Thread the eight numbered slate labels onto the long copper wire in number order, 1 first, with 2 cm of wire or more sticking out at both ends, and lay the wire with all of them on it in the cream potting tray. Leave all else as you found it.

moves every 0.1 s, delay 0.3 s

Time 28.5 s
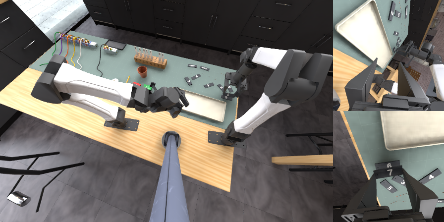C566 R602655347499600498403500525069 L523627330569560540555420524056

R500511496499503500500
R500517494499507500500
R500518494
R500515496
R501510498499502500500
R501507498
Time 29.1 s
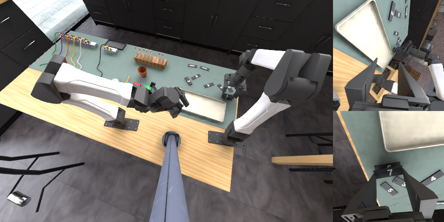C566 R602657346499600498404500527069 L523627330569560540555420524056

hold
hold
R500504498499501500510
hold
hold
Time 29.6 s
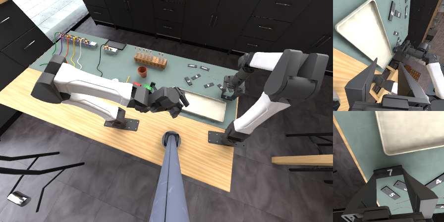C566 R602660346499600498405500530069 L523627330569560540555420524056

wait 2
R500506498500501500500
R500508498500500500500
hold
R501505499500500500500
hold
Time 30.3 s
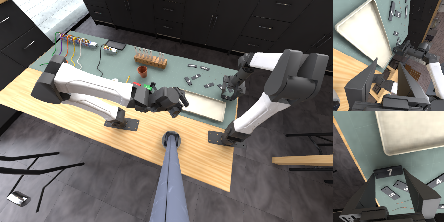C566 R602661345499600498405500530075 L523627330569560540555420524056

hold
R500504499500500500487
hold
hold
hold
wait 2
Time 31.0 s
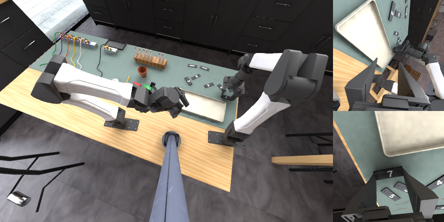C566 R601661345499600498405500530069 L523627330569560540555420524056

R501491500501501500490
R502466503
R506454511501512499500
R513460525501531499500
R519476536501549498500
R523491541499562499500
R522502540498562500500
R520508536498557500500
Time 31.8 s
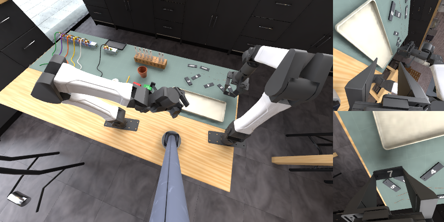C566 R604650349499600498413500549069 L523627330569560540555420524056

R515513527498542500500
R509519515499525500500
R504521506
R502517502500504500500
R501512500
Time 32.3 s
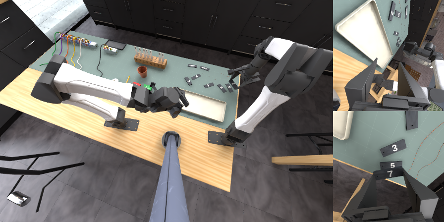C566 R611651364499600497469502595069 L523627330569560540555420524056

hold
hold
hold
R496511497
R492516496499500500500
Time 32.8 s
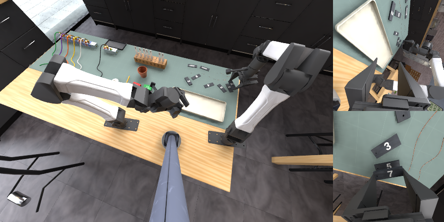C566 R612655366499600498477502597069 L523627330569560540555420524056

R493517497500500500500
R494512499
R497507501
hold
hold
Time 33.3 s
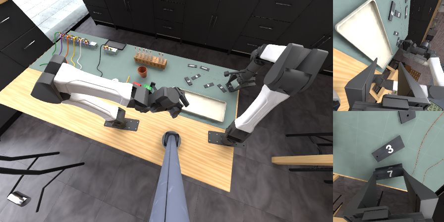C566 R610659365499600497477502597069 L523627330569560540555420524056

hold
R497502500500500500510
hold
hold
hold
R499502500
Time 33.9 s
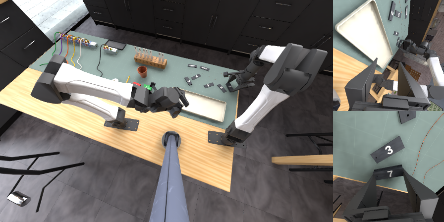C566 R610660365499600498477502597075 L523627330569560540555420524056

R500506500499500500500
R501509501
R501510500498500501500
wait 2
R500506501499500500487
hold
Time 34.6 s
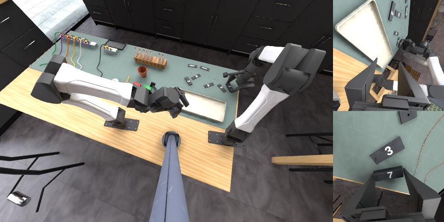C566 R610661365499600498477502597075 L523627330569560540555420524056

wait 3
R501506500499500500490
R500503501499499500500
R496485503501494500500
R492467504502486500500
R480469507502469501500
R467480509501452502500
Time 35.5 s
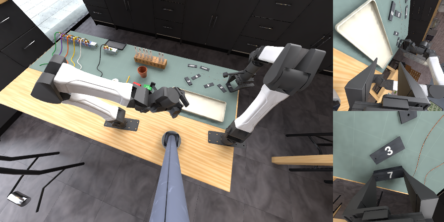C566 R610661365499600497477502597069 L523627330569560540555420524056

R458490511502441502500
R455497511501436502500
R454501509500436502500
R454502508499436502500
R455502508499437502500
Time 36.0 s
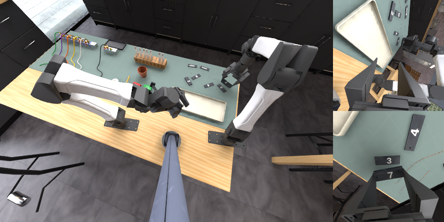C566 R599653367499600498427500569069 L523627330569560540555420524056

R458501508500441502500
R465502507500453502500
R474504505500465501500
R483505505501479501500
R491504506
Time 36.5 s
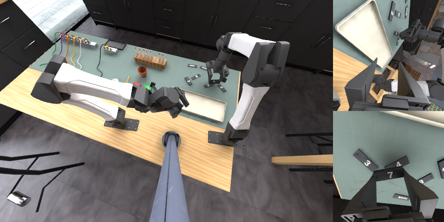C566 R581654371499600497401498485069 L523627330569560540555420524056

hold
R497503504501498500500
hold
hold
hold
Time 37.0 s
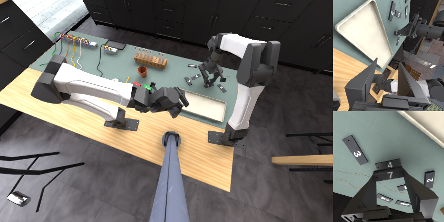C566 R576655372499600498408498462069 L523627330569560540555420524056

hold
R500505496
R501508492
R501510490
R500507493
R500502498
R500499501
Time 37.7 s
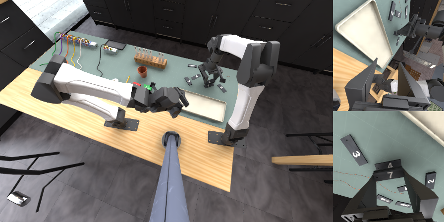C566 R576657371499600498408498462069 L523627330569560540555420524056

R500498501
hold
hold
R500500500500500500500
hold
